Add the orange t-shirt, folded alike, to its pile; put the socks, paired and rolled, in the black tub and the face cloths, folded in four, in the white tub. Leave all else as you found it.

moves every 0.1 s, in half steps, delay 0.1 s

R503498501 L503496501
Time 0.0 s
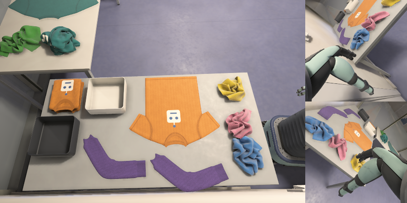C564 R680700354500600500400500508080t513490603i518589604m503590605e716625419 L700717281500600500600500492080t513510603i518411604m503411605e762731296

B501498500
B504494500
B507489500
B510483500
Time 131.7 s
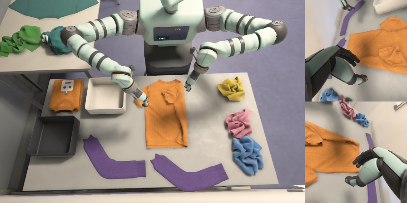C564 R481708353486599509582517445036t513515604i517564606m503564605e411653405 L544705375516597520561474575036t513485605i518437605m503436605e622650400

R507520452498494497500 L410518508496516505500
R508522454498496497500 L412518507497516506500
R507520457498496497500 L415518509497516506500
R508518461497494495500 L419518512495518507500
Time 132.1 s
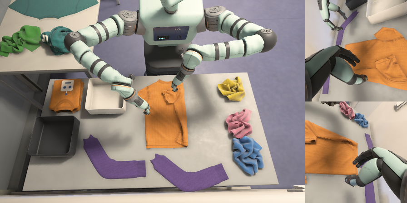C564 R482713342488599508585515449036t513515604i517564606m503564605e415657399 L525710376515598516570478568036t513485605i518436605m503436605e606653390

R509520463495494496500 L424520511495518507500
R509522463496496498500 L427522509497516506500
R507522464498496497500 L431524508497516506500
R508522466498494497500 L433524508495516507500
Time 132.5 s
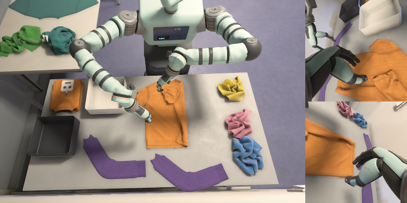C564 R484718333491599506587511452036t513515604i517564606m503564605e420663394 L508715377513598512579482559036t513485605i518436605m503436605e593658384

R507524468495494496500 L436524509495518507500
R506524471495496496500 L439524507495518507500
R507522473496496498500 L444526507495516507500
R506524474498494497500 L448526506497516506500
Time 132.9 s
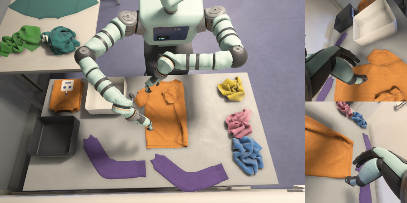C564 R485724325493600504589508455036t513515604i517564606m503564605e424669390 L493721378510599508587488548036t513485605i518436605m503436605e582665382

R508526477498494497500 L453526506497516506500
R507524480496496498500 L456528504495516507500
R505524481496496498500 L461526504495516507500
R504524484497494495500 L465526504497516506500
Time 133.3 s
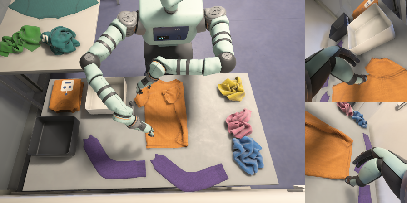C564 R486731320496600503591505459036t513515604i517564606m503564605e427676387 L483728379506600504593493537036t513485605i518436605m503436605e574673381

R505526488497494495500e521526488 L470528503497516506500
R505526488496496498500 L472530504495516507500
R504526491496496498500 L478530506495516507500
R503528494498494497500 L481530504497516506500
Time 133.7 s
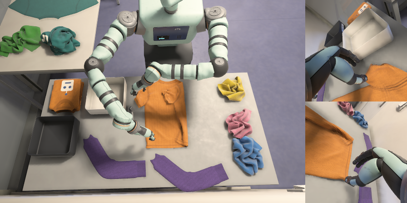C564 R487737316499600501593501463036t513515604i517564606m503564605e430681385 L475735379502600501597498525036t513485605i518436605m503436605e570682381

R504530495 L482532501
R504530495 L485534502
R503532498 L488538502
R503532498 L490542503
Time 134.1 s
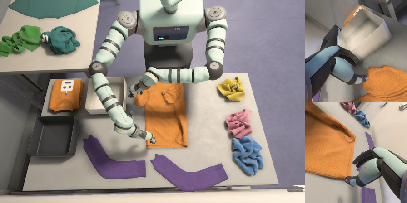C564 R487745314500600500594500465036t513515604i517564606m503564605e433686384 L471743379500600500598500520036t513485605i518436605m503436605e567688382

R502534499 L492542502
R502532499 L492538502
R503528501 L494534501
R503522501 L497528502
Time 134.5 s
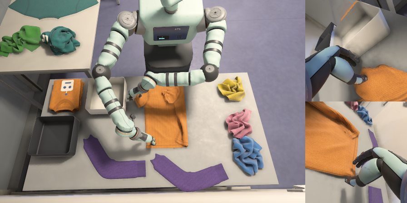C564 R488753313500600500594500465036t513515604i517564606m503564605e436692384 L469752379500600500598500520036t513485605i518436605m503436605e564695384

R502518503 L501520502
R502514503 L502514503
R502510503 L501510502
R502506503 L501508502
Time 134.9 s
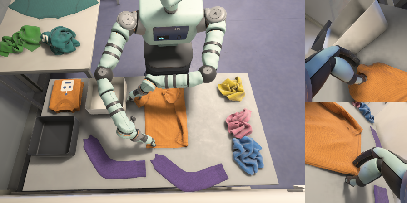C564 R488757313500600500594500465036t513515604i517564606m503564605e437694384 L469757379500600500598500520036t513485605i518436605m503436605e563698385

hold
L504504502
hold
hold
Rt500503500i501497500m500498500 Lt500498500i500503500m500503500
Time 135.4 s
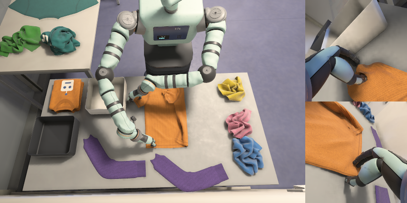C564 R488758313500600500594500465036t513515604i517564605m503564605e437695384 L469757379500600500598500520036t512485604i518437605m503436605e563698385

Rt500504500i500498500m500499500 Lt501496500m500502500
Rt501509499i500494499m500498500 Lt500498500m500502500
Rt500501500i500498500m500500501 Lt501495500i500503500m500501500
R499500503t500506499i500495499m500498500 Lt501489499i499506499m500503499
Rt500510498i500492499m500496500 Lt500499500i500501500m500501500
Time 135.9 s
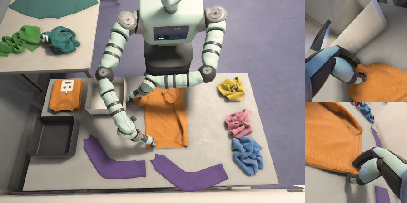C564 R488758313500600500594500465028t513520604i518560605m503562605e437695384 L469757379500600500598499520031t513484604i518440605m503439605e563698385

Rt500509498i500493499m500496499 Lt501495499i500504499m500503499
Rt500504500i500496500 Lt501494499i500505499m500504500
Rt500502500i500497500m500497500 Lt501493499
Lt501488497i500507498m500504499
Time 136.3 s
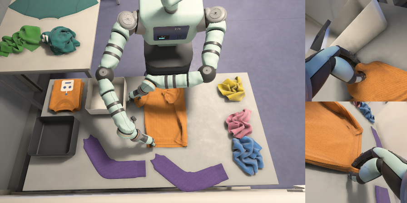C564 R488758313500600500594500465015t513528603i518554604m503558604e437695384 L469758379500600500598500520021t513478603i518446604m503442605e563698385

Rt500503499i500497499m500497500 Lt501488497i500507498m500505499
Rt501508497i500494498m500496499 Lt501490498i500506499
Rt501509497i500493498m500496499 Li500505499m500504499
Lt500495499m500503499
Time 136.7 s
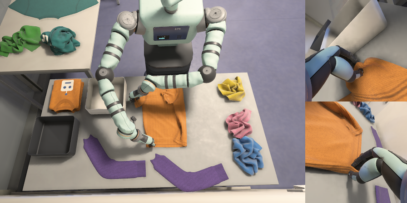C564 R488758313500600500594500465007t513532601i518550603m504554604e437695384 L469758379500600500598500520005t514467601i518452603m503447604e563698385

Rt500505499i500496499m500498500 Lt500495499i499505499m500503500
Rt500505499i500496499m500498500 Lt500494499m500503500
Rm500498500 Li499506499
Rt500505499i499495499m500498500 Lt501493498i500507498m500503500
Rt501506498i499494498m500497500 Lt501492498i500508498m500503500
Lt501492497m500503499
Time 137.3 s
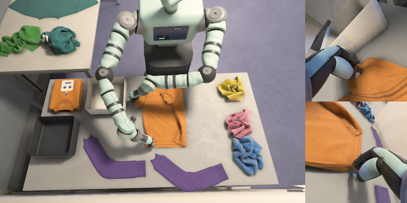C564 R488758313500600500594500465001t514536601i518548604m504550603e437695384 L469758379500600500598500520001t513466602i517453604m503452604e563698385

Rt501507498i500493498 Lt501491497i500508497m500503499
Rm500498500 Li500509497
hold
Rt501508497i499492497m500497499 Lt501490497m501502500
hold
Li499509496
Rt501509497 Lt501490496i499510496m500503499
R501494502498500501500m500498500 L501494502500502500500
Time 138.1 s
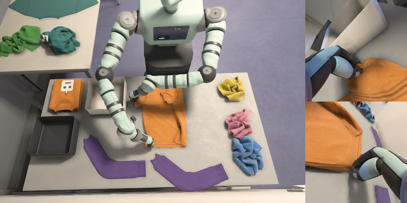C564 R488758314500600500594500465000t513536602i517548604m503548603e437695384 L469758379500600500598500520000t514466603i518453605m504454604e563698385

R501488502496500500500i500491497 L504482502
R504482502493500500500 L506474503500504500500t501489496i498510496
R505478504491500501500i500490497e491484501 L508468502
R505478504491500501500t501509496m500497499 L511468503500502500500
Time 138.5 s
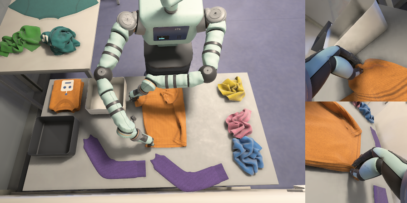C564 R488757313500600497594499465000t513536602i517548605m503547604e435693384 L469755379500600500598500518000t514466603i519453605m504455604e564696384

R506482503493500500500t501510496 L514472504500504500500i499511496
R508486502492500502500i500490496 L518474503499504503500
R510488501491500508500 L522476501500504507500
R510486501491498512500 L527476503501504509500m500503499
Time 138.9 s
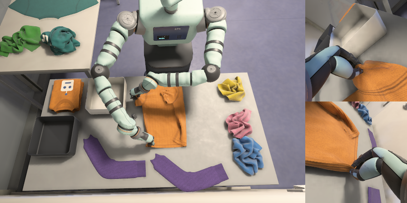C564 R489753313499599490594498465000t513536603i518547605m503546604e433689385 L472749379499600500599501516000t513466603i518453605m504455604e569692382

R513486502492498514500 L534474503501504509500
R515486503493498516500 L541476504500504507500
R518490503493498516500 L544478505500502507500i499511496
R517490502492500514500 L546478504499502510500
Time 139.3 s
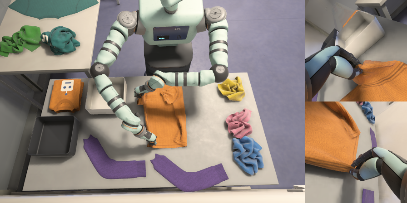C564 R491751313488598484594506466000t513536603i518547605m503546604e435684383 L480744380492600499599508513000t513466603i518453605m503456604e580692382

R517490502492500514500 L546482504499504510500t501488495
R518492503492498514500 L546486504501504509500
R518494503492498514500 L544490505501504509500i499511495
R518496503494500513500 L542494506500504507500
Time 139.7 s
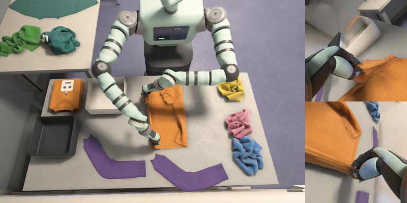C564 R494750312479595479593513466000t513536603i518547605m503546604e438681382 L488741380486599499598514511000t513466603i518454605m503456604e590692382

R516498504496500514500 L540498505500504507500
R516498504496498514500e532488491 L537500504500506507500
R516500504495498512500 L536504502500506507500
R515500503497500511500 L536506502500504507500
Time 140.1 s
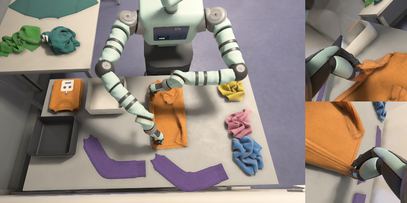C564 R498750312469592474592522466000t513536603i518547605m503546604e445677380 L498741380479598499597521507000t513466603i517453605m503456604e603695386

R515500503498500513500 L535508505500504507500
R515502505496500514500 L535508505498504508500
R516504504495500512500 L534512503498504508500
R515504503497498511500 L533516504500506507500
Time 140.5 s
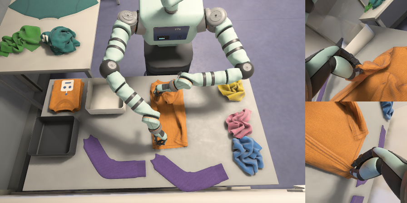C564 R501751312462588473590528466000t513536603i518547605m503546604e449676379 L504742380474596499596527504000t513466603i517453605m503456604e610697389

R515506503498498513500 L533518504499506505500
R514508504496500514500 L534520503499504505500
R516510504495500512500 L533524504500504507500
R514506504498500508500 L524520505
